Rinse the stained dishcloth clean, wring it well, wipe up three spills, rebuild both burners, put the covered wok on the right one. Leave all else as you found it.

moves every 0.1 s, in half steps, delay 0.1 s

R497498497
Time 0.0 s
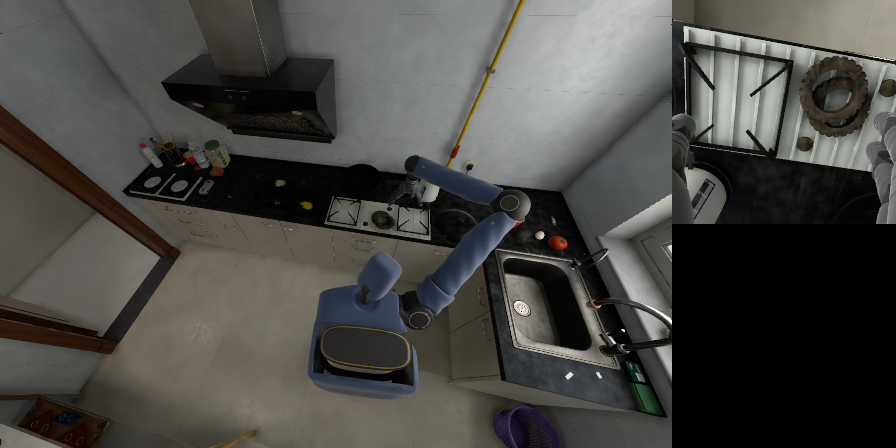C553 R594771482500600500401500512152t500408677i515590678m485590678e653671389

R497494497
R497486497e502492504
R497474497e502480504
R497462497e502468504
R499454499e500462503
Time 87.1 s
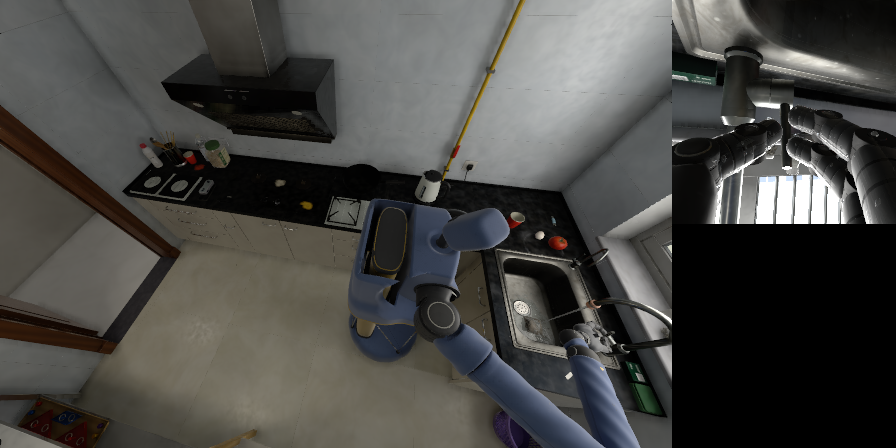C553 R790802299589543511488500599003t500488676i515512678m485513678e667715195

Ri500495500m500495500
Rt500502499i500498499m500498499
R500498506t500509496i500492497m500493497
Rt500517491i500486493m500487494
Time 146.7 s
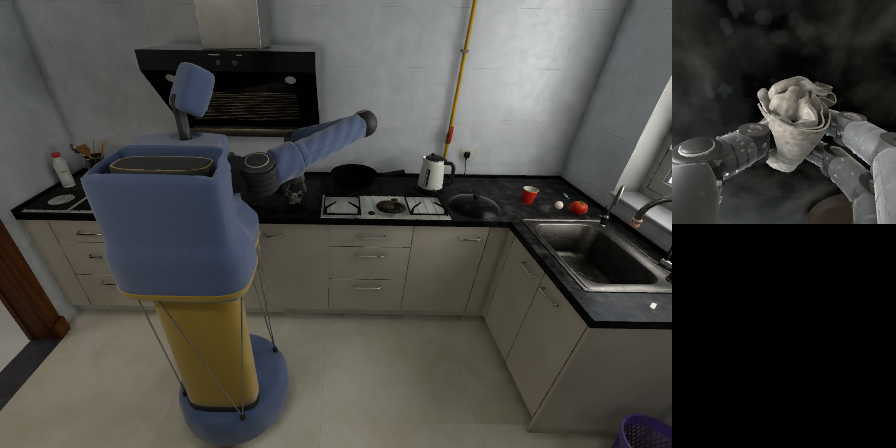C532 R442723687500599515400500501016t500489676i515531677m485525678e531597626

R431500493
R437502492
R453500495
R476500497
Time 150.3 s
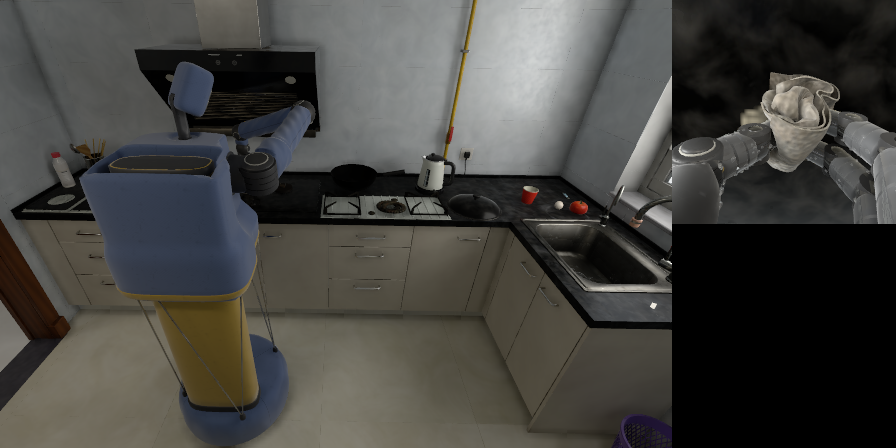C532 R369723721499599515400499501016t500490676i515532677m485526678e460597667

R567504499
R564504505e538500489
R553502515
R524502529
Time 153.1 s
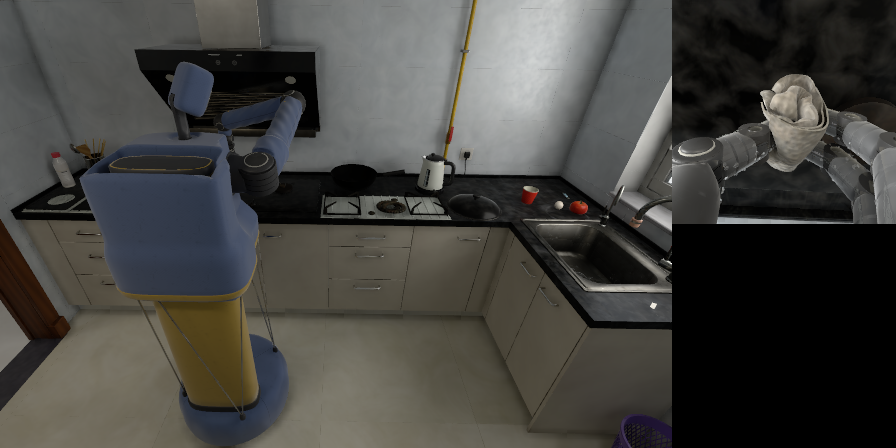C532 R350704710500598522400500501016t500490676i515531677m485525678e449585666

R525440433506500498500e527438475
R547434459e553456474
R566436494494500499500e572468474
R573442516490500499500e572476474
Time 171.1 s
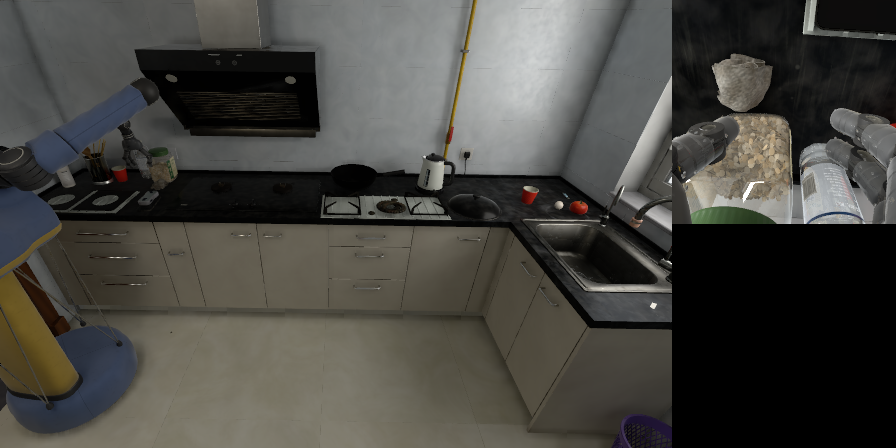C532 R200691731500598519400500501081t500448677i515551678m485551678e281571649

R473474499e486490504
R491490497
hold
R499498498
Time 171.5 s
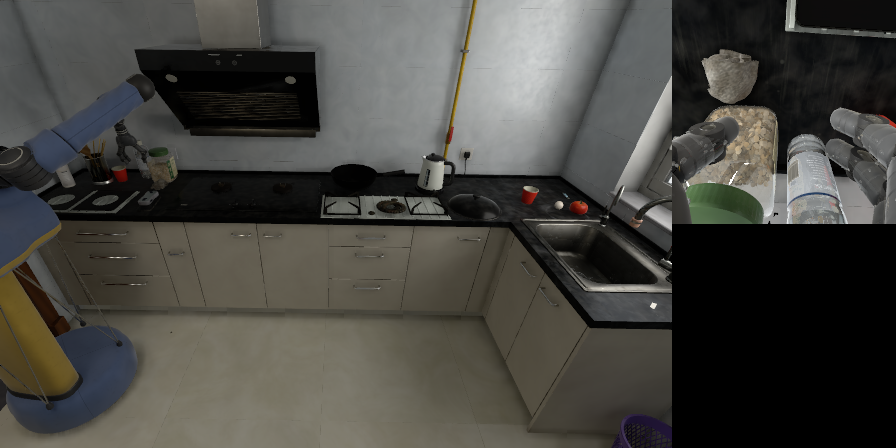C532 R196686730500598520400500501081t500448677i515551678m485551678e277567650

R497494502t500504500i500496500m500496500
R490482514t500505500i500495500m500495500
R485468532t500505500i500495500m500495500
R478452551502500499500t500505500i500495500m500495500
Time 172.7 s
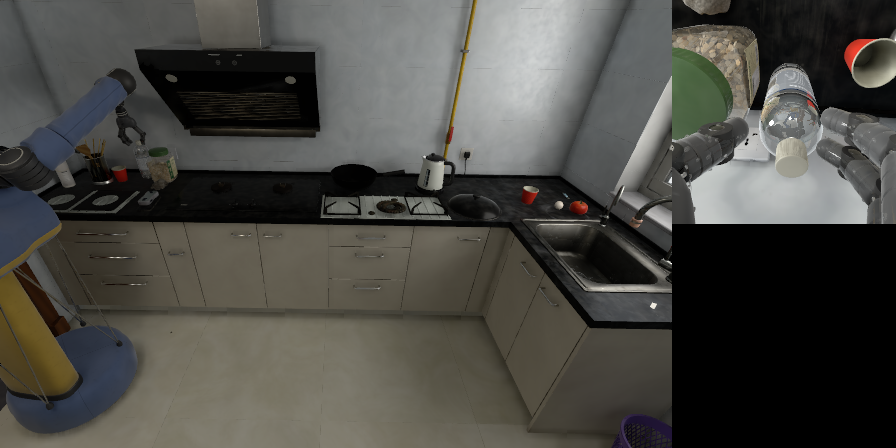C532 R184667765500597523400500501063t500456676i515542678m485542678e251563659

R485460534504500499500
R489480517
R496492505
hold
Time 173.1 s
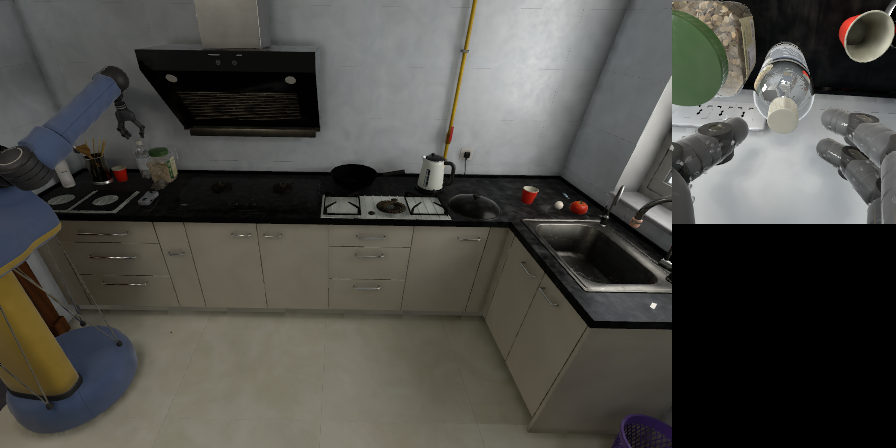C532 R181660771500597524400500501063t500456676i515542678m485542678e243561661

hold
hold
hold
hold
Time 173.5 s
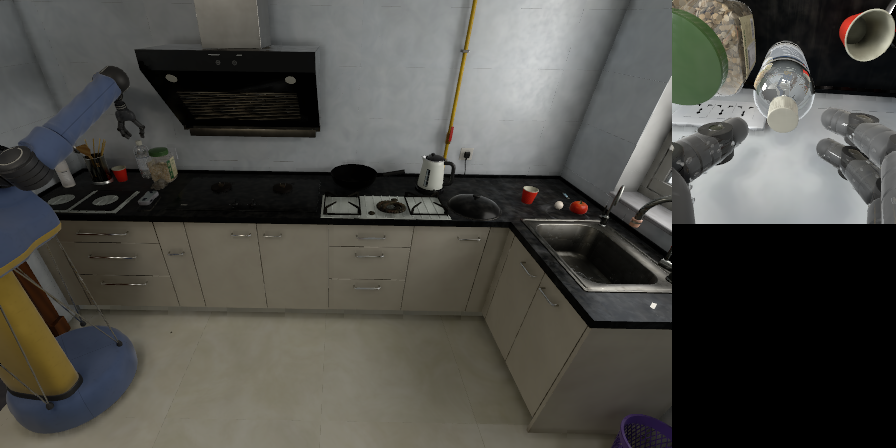C532 R181660771500597525400500501063t500456676i515542678m485542678e243561661

hold
hold
R497514502
R496530508
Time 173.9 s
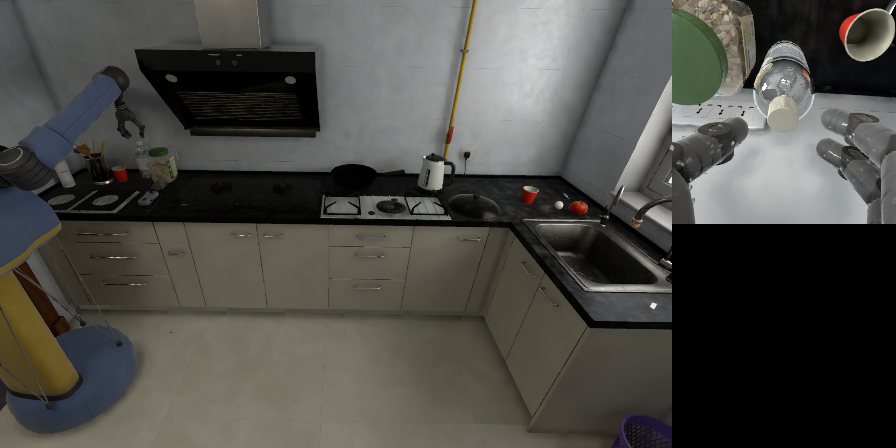C532 R181660772500597525400500501063t500456676i515542678m485542678e244561661

R497542509
R497540507
R498536501
R499526498
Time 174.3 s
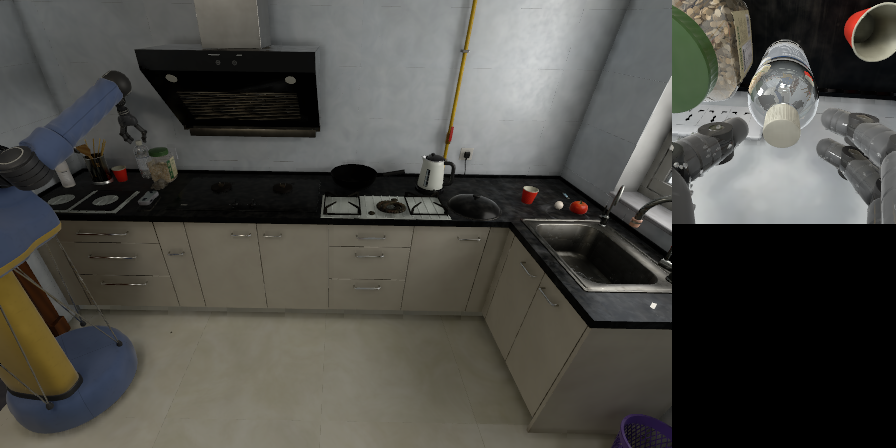C532 R181670774500597524400500501063t500456676i515542678m485542678e243566663

R498512497
hold
R496498498
hold
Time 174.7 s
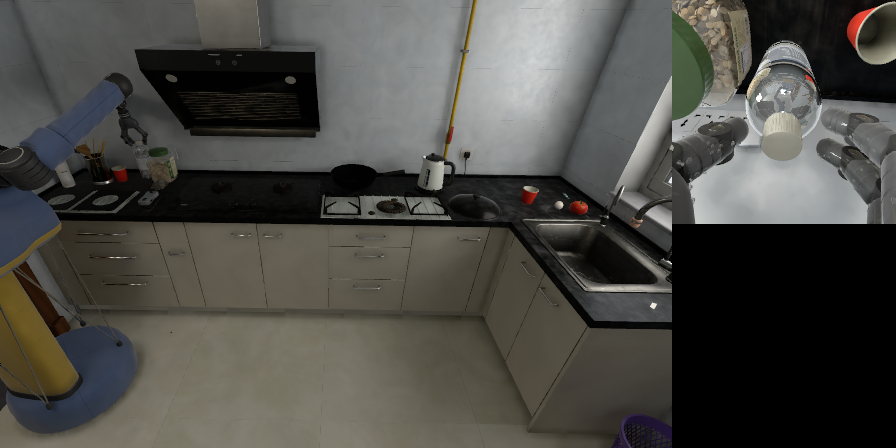C532 R181672774500597525400500501063t500456676i515542678m485542678e244568664

Rt500504500i500496500m500496500
Rt500505500i500495500m500495500
Rt500505500i500495500m500495500
Rt500505500i500495500m500495500
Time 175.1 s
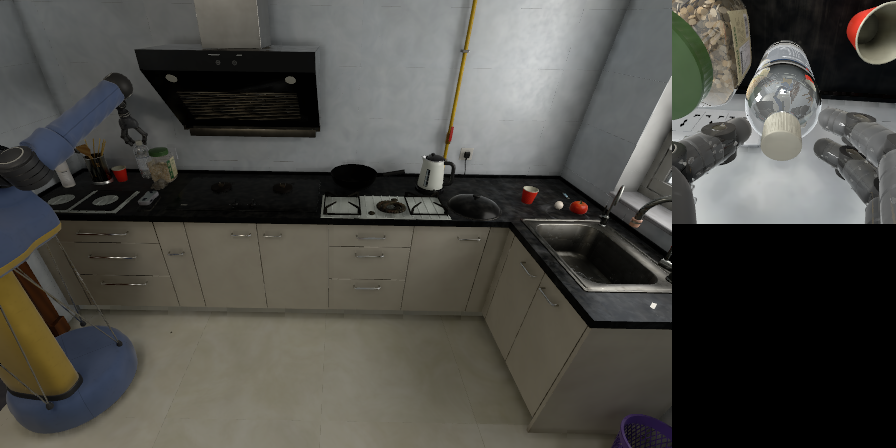C532 R181672774500597525400500501056t500460677i515539678m485539678e243568664

Rt500505500i500495500m500495500
Rt500505500i500495500m500495500
Rt500505500i500495500m500495500
Rt500505500i500495500m500495500
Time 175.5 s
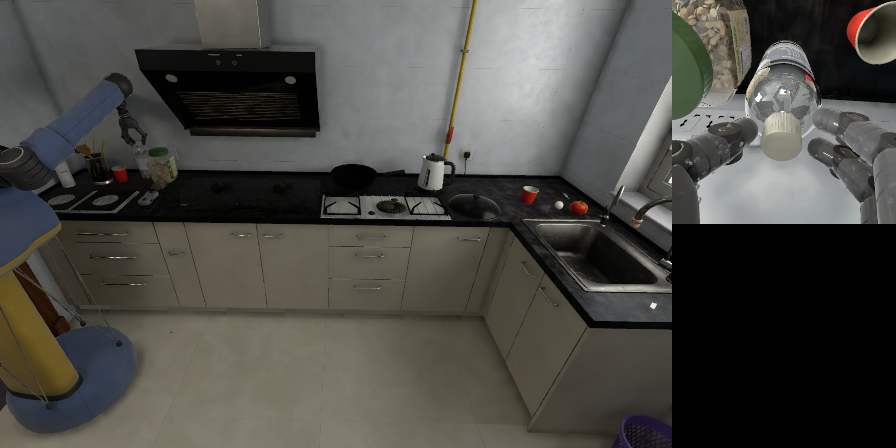C532 R181672774500597525400500501045t500466677i515533678m485533678e243568664

Rt500505500i500495500m500495500
Rt500505500i500495500m500495500
Rt500505500i500495500m500495500
Rt500499500i500495500m500495500
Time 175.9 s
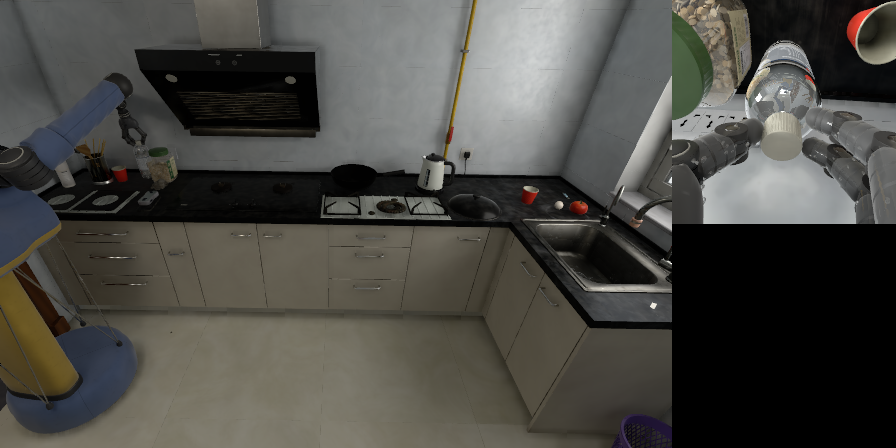C532 R181672774500597525400500501034t500471677i515527678m485527678e243568664

Rt500499500i500495500m500495500
Ri500495500m500495500
Ri500495500m500495500
Ri500495500m500495500
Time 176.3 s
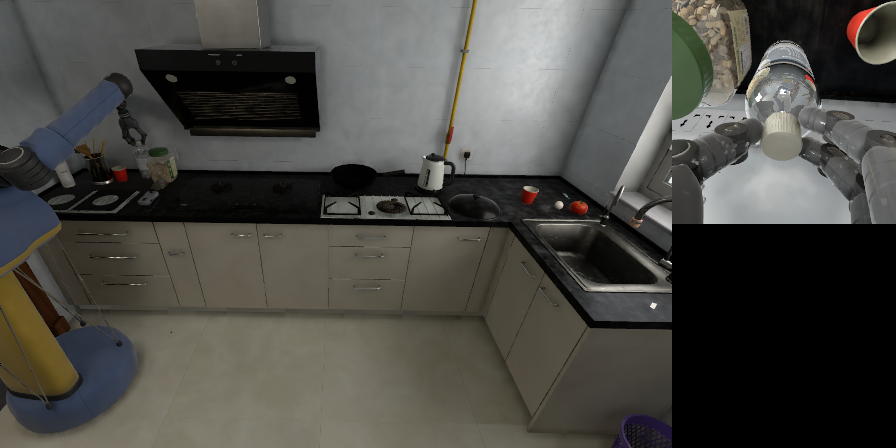C532 R181672774500597525400500501029t500470677i515522678m485522678e243568664

Ri500495500m500499500
Rt500501500i500499500m500499500
Rt500509497i500494497m500493497
Rt500517494i500489495m500487495
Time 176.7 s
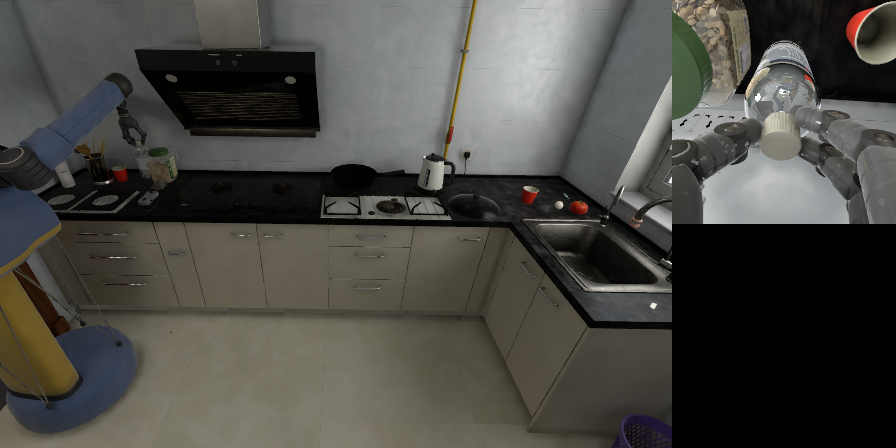C532 R181672774500597525400500501028t500470677i515519679m485521679e243568664

hold
Rt500515495i500489496
hold
Ri500489496m500488496
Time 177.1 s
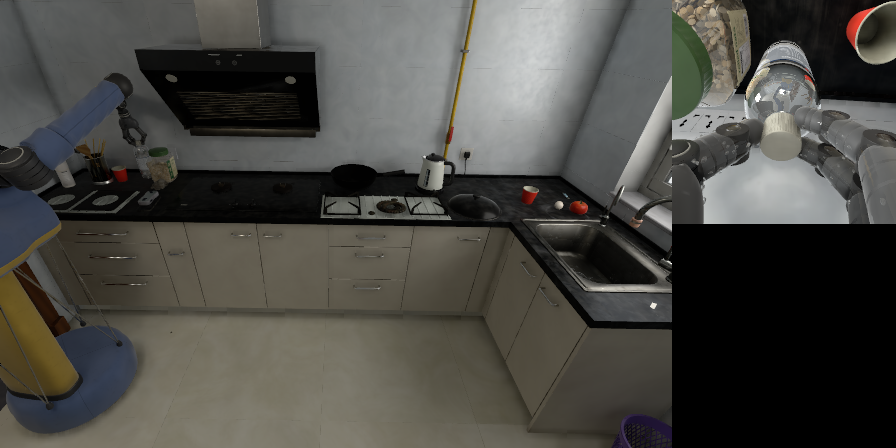C532 R181673774500597525400500501025t500472676i515518677m485519678e244568664

Rt500516495
R498496497
R498486497i500489496m500487495
R497476492e492488496
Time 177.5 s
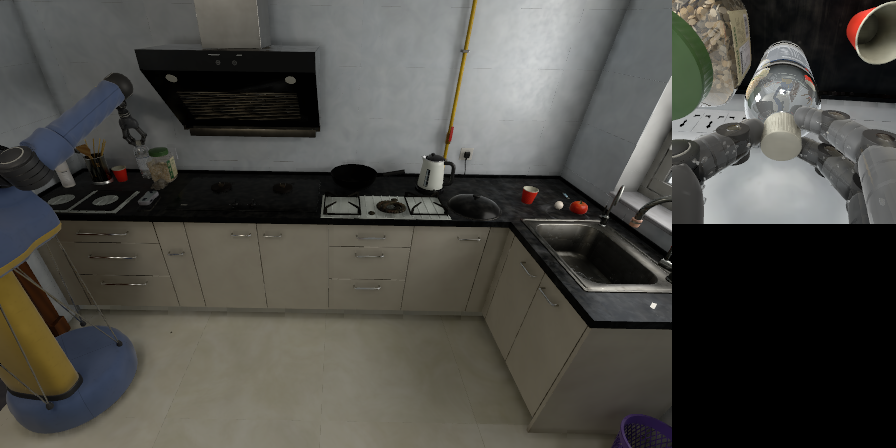C532 R181672774500597525400500501024t500472676i515518677m485519678e244568664

R494472477t500517495i500488496m500486495
R494474458t500519493i500486495m500484494
R493476447t500520492i500485494m500483493
R494484444t500521492m500482493
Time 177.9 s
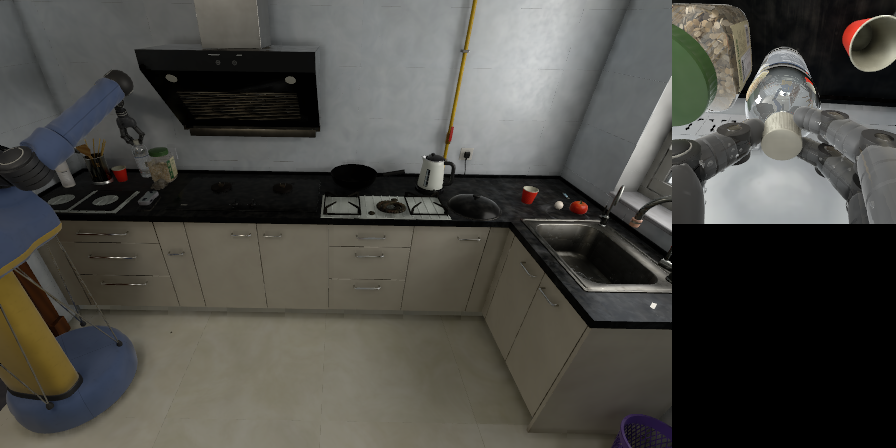C532 R181670768500597525400500501024t500472676i515517678m485519678e246565662

R494488444i500485494
R493492447
R492492448
R493494450e518494491
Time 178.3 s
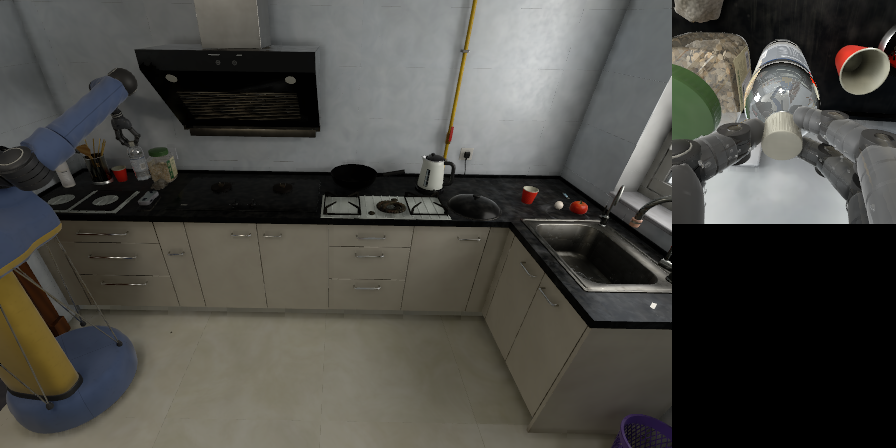C532 R180669757500597525400500501023t500473676i515517677m485520678e253562658

R495498460e513496494
R495504474e506506501
R497510488e502514506
R498512494e498516508
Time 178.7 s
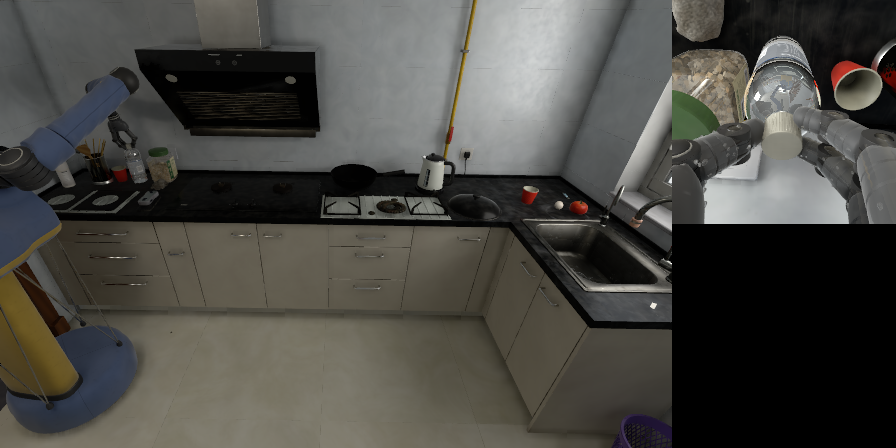C532 R179670750500597525400500501023t500473676i515517677m485520678e257561657

R499504498e499510506
R498496497e498506504
Re498506504
hold
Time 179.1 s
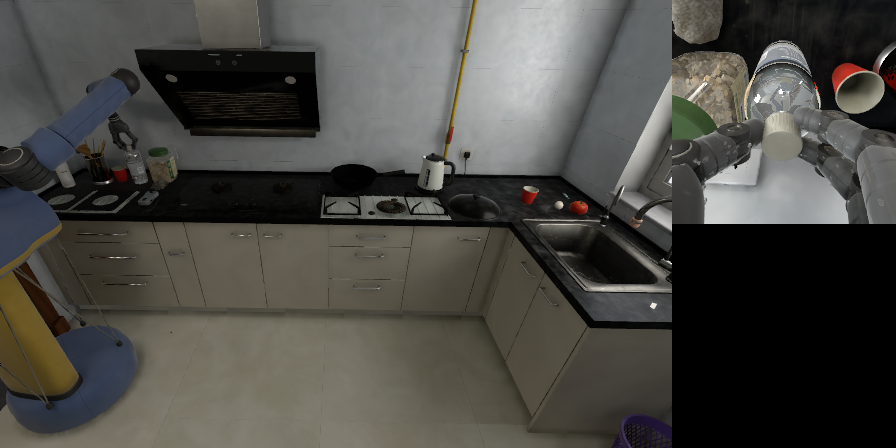C532 R179672750500597524400500501023t500473676i515517677m485519678e257563657

R497502499t500516495i500489497m500486495
Rt500505499i500496499m500495499
R498502497t500499500i500501500m500501500
Rt500498500i500502500m500502500
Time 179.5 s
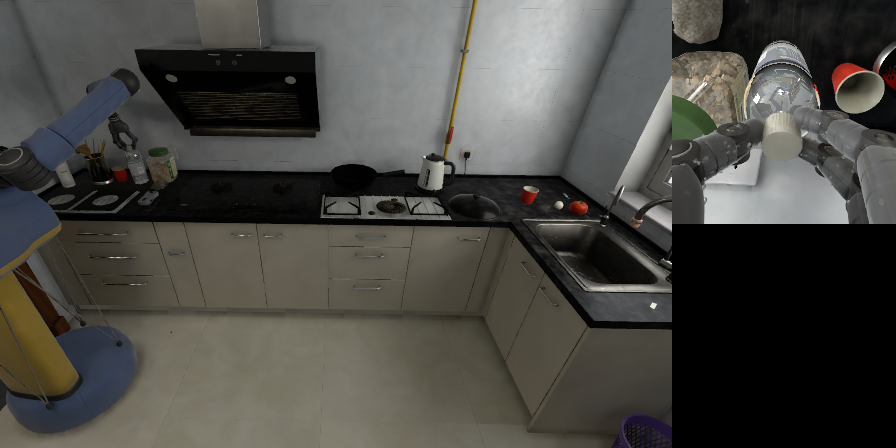C532 R179672750500597525400500501025t500472677i515518678m485520679e257563657

Rt500497500i500504500m500504500
Rt500497500i500505500m500504500
Rt500488499i500517500m500515499
Rt500484499i500518500m500517499
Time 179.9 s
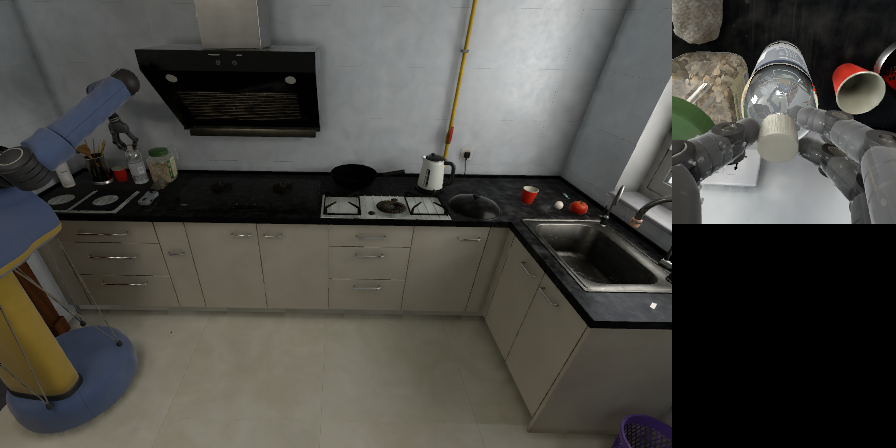C532 R179673750500597525400500501034t500466677i515522678m485524679e257563657

Rt500485499
Rt500496500m500507500
Rt500505500i500503500m500502500
hold
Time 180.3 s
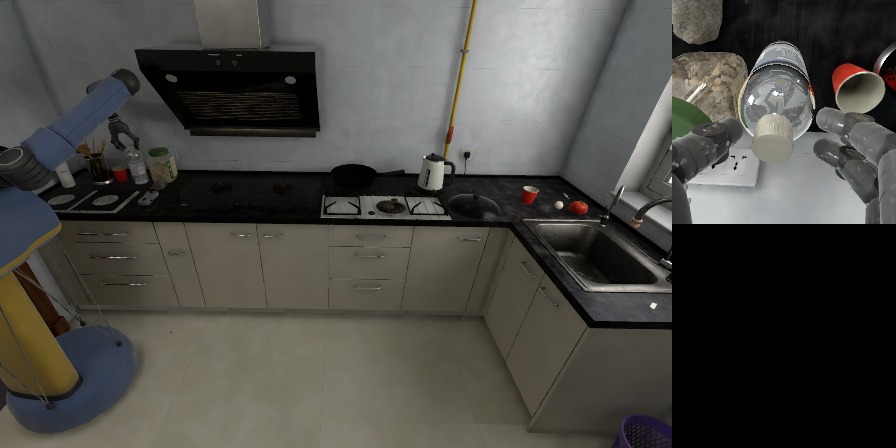C532 R179673750500597525400500501064t500453676i515538678m485539678e257563657

hold
hold
hold
R497492478
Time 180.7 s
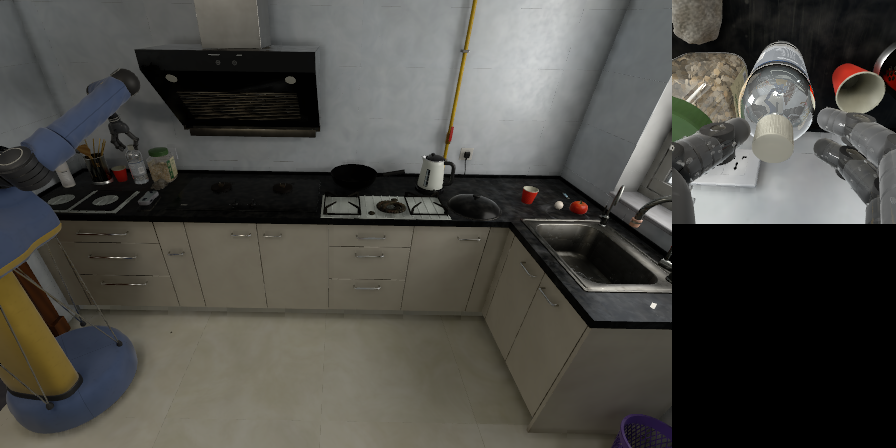C532 R179673750500597525400500501059t500458676i515539678m485539678e257563657

R496486455
R494484434e527484482
R489486423497500499500e522484483
R482494416494500499500e516490487
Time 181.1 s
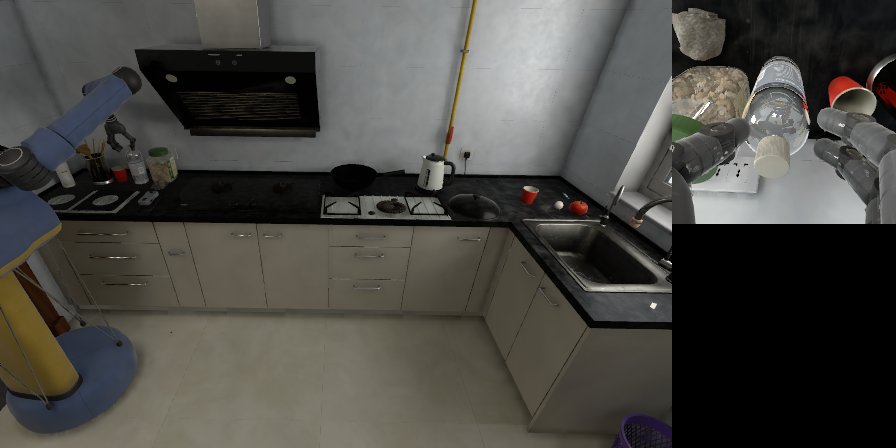C532 R179671740500597525400500501059t500458676i515539678m485539678e261561654

R473502412490500499500e508498494
R468506413488500501500e502500499
R469508417488500501500e501502502
R473506431490500499500e499504503
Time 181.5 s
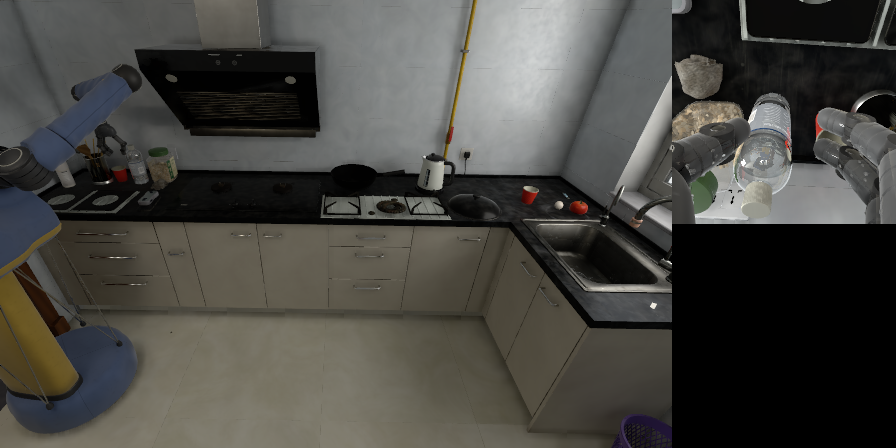C532 R174671722500598520400500501059t500458676i515539678m485539678e263558652

R480504448493500500500e498504504
R488502472
hold
R496498498497500499500
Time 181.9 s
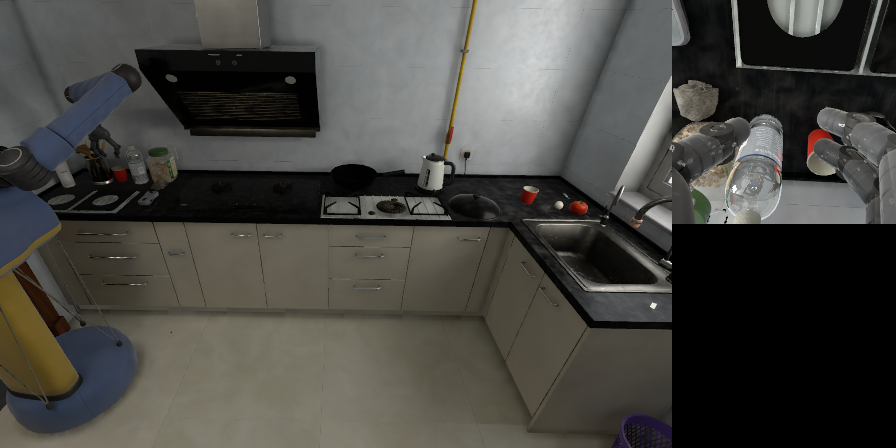C532 R171672713500599516400500501059t500458676i515539678m485539678e263557652

hold
hold
Rt500500501
Rt500493503i500508502m500508502
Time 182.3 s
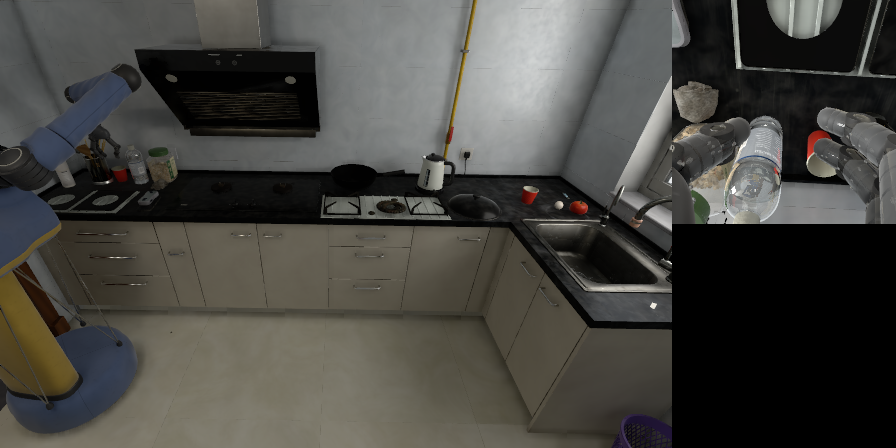C532 R171672713500599515400500501059t500458676i515539678m485539678e263558652

Rt500480505i500523504m500520503
Rt500461502i500540502m500538502
Rt500460498i500540498m500538499
Rt500471496i500525497
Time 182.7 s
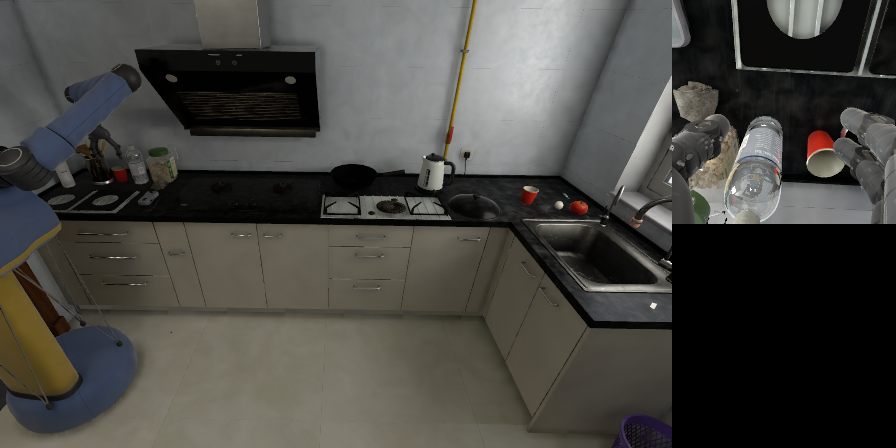C532 R171672713500599515400500501117t500429681i515569682m485568682e263558652

Ri500514497m500516497
Rt500494498
Ri500504499m500505499
R493500497t500503500i500496500m500496500
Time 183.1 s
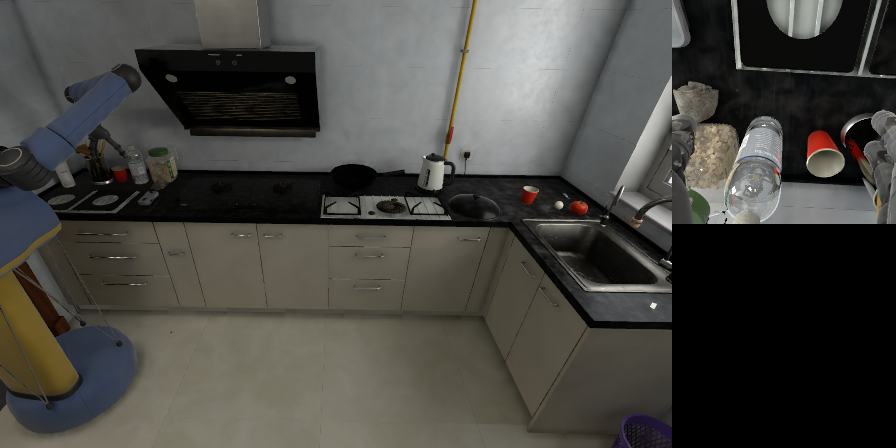C532 R171672713500599515400500501152t500409677i515589678m485590678e263558652

R476508490t500512500i500488500m500488500
R453518483498500501500t500512500m500489500
R428528476496498501500t500510499i500490499m500490499
R412536470496498501500t500507499i500490499m500490499e438522534
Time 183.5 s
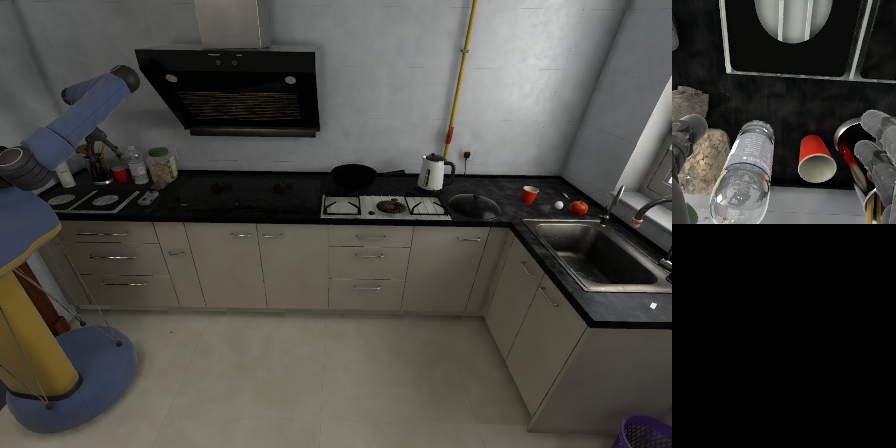C532 R164675711500599514400500501136t500420677i515578679m485578679e260559654

R406540464496500501500t500506500i500489500m500489500e431524534
R406540464497500502500t500506500i500488500m500488500e433528533
R407538466497500502500t500507500i500488500m500488500
R407538466497500502500t500508500i500488500m500488500
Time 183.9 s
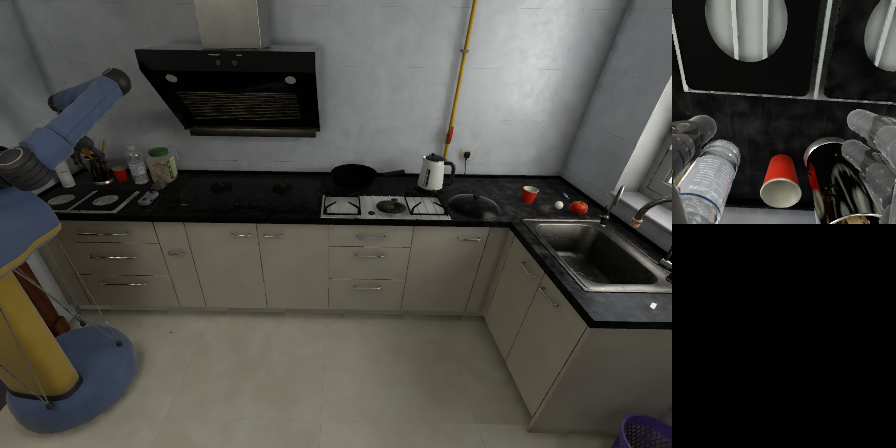C532 R145684704499599511400499501114t500428677i515564678m485565678e245563661

R407540466497500502500t500508500i500488500m500488500
R407540466497500502500t500508500i500488500m500488500e424534527
R407540466494500502500t500509500i500488496m500488496e422534523
R405538465t500509500i500488490m500488490e420536520
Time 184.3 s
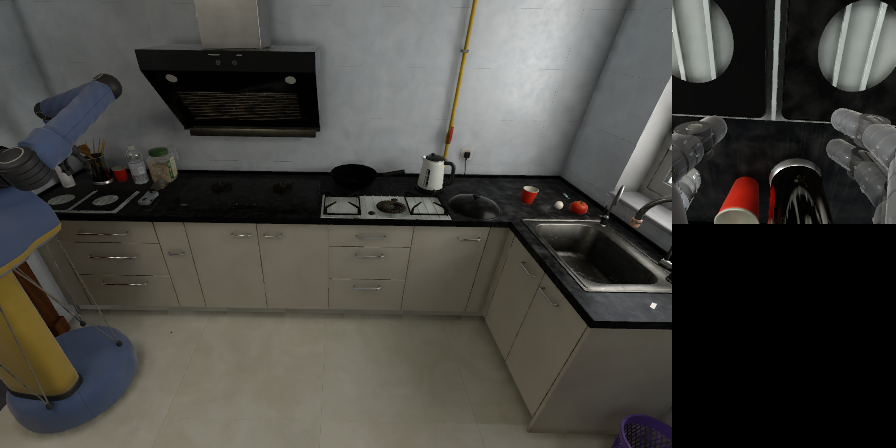C532 R126693697499600508400499501090t500438677i515550678m485550678e229570667

R406540464497500502500t500510500i500488485m500488485e420538517
R407538466497500502500t500509500i500496493m500496493
R407538466495498503500t500511493i500497493m500497493
R406540467t500512488
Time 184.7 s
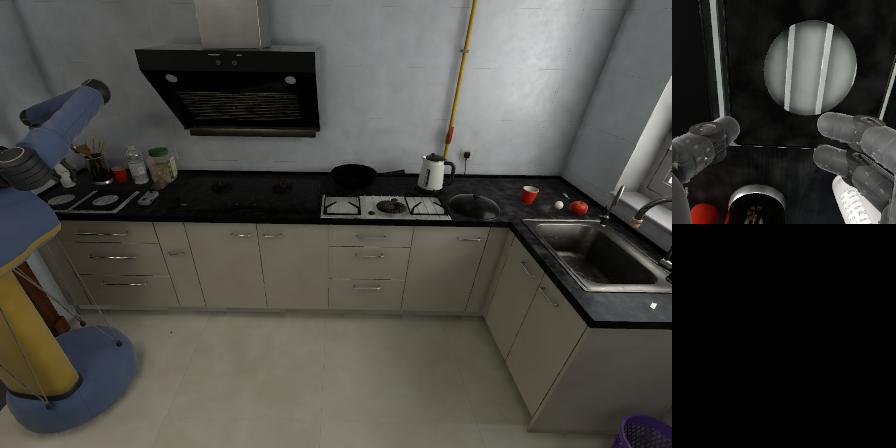C532 R106702690498600504400498501065t500449677i515537665m485537665e211577671

R407540466497500502500t500512485e417540505
R410538466497500502500t500510495i500497498m500496498
R426530472497500502500t500499501i500500499m500500499
R448522480t500500498i500501500
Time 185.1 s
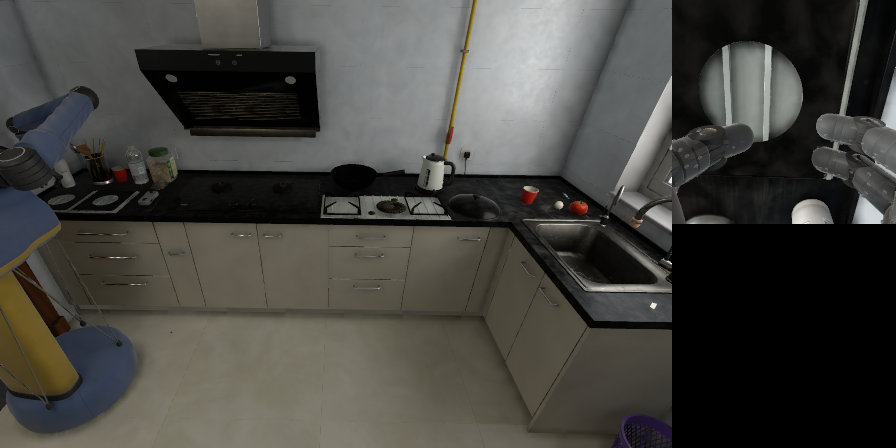C532 R087710683497600501400497501048t500464664i515534661m485534661e193585672

R473510489t500501499i500498500m500498500
Rt500507498i500494499m500494499
Rt500500497i500501500m500501500
Rt500498497m500503501
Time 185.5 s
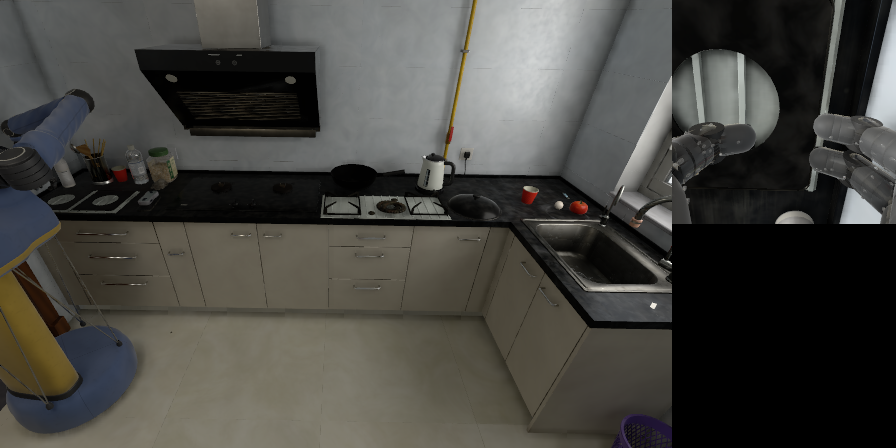C532 R082712682496600500400496501043t500466663i515532661m485532661e186588672

Ri500504501
hold
hold
R502498499
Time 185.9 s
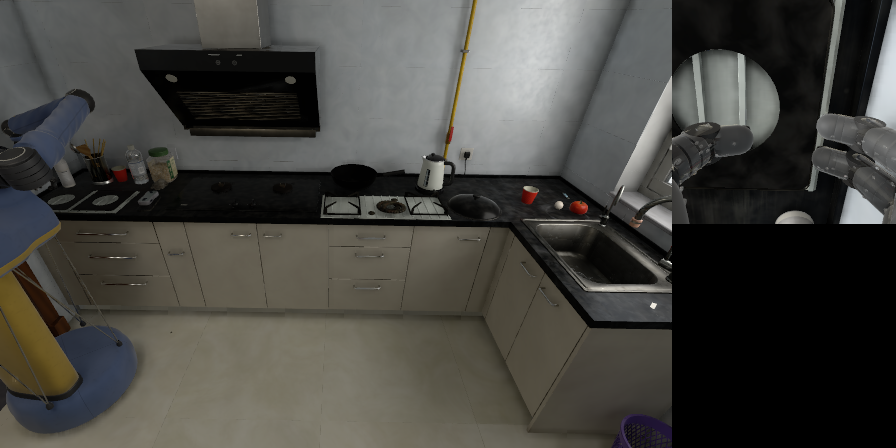C532 R082712682496600500400496501049t500463660i515535661m485535662e187589672

hold
hold
R501498497
hold
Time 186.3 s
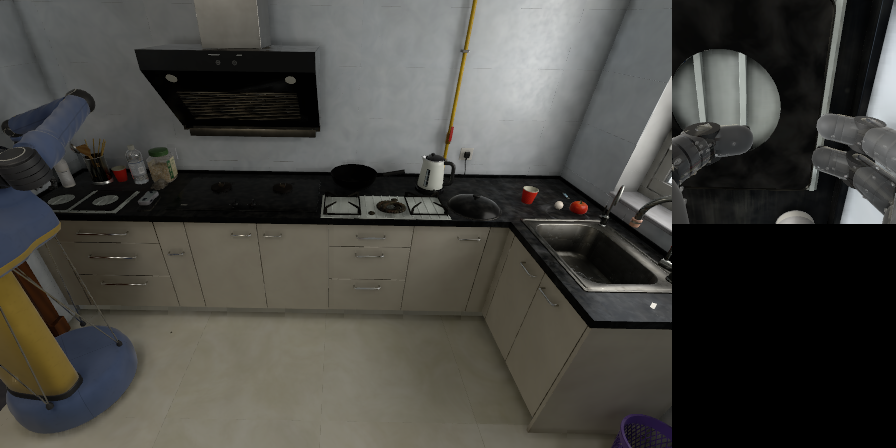C532 R082712682496600500400496501050t500463660i515536661m485535662e187589672

R505510497499500498500
R515532497500502493500
R522552497499502488500e479524502
R525560498499502488500e474526501
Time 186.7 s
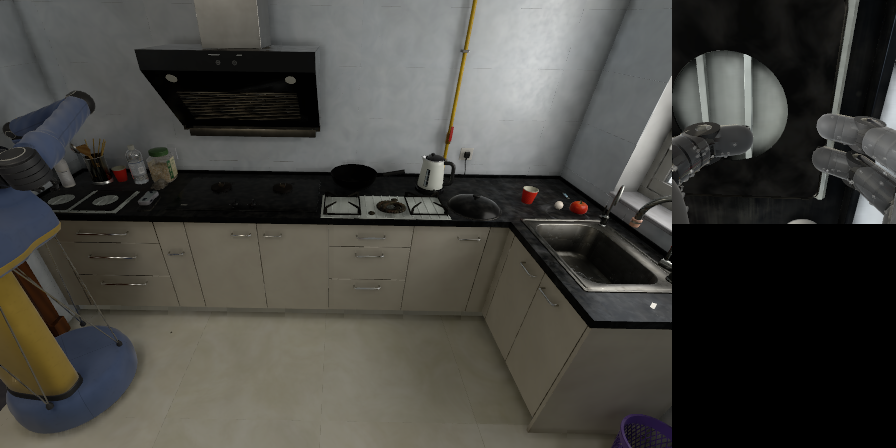C532 R084717681499600500400499502050t500463660i515536661m485535662e186590672

R521554498501502490500
R512542499501502494500
R506528498
R511518498
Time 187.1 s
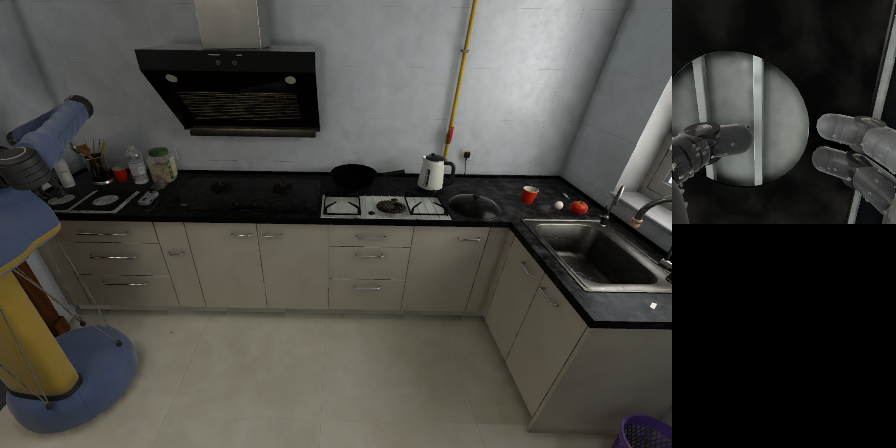C532 R088728681505600500400505503049t500463660i515535661m485535661e182596673

R522514497
R531514496
R532508498
R528500498i500501503m500501503
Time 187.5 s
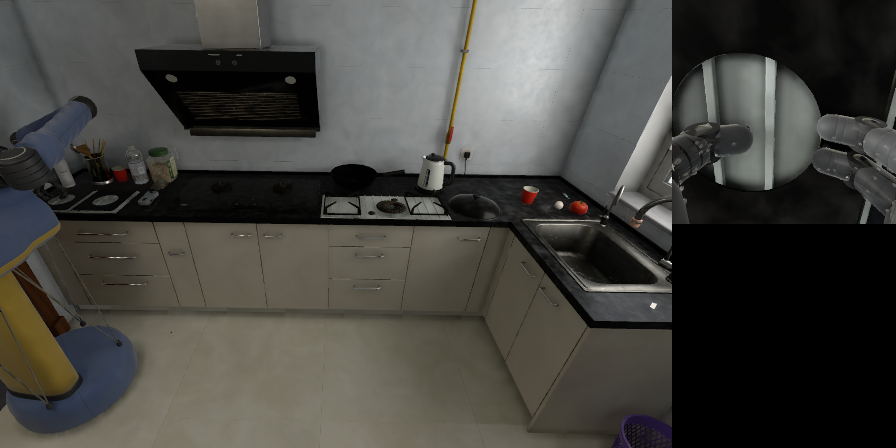C532 R092728681503600500400503503050t500463660i515535660m485535660e186596674

R509484499499500498500
R480458499501500504500
R462446497501500509500i500499500m500500499
R459452496501500512500i500499499m500499499e502480496
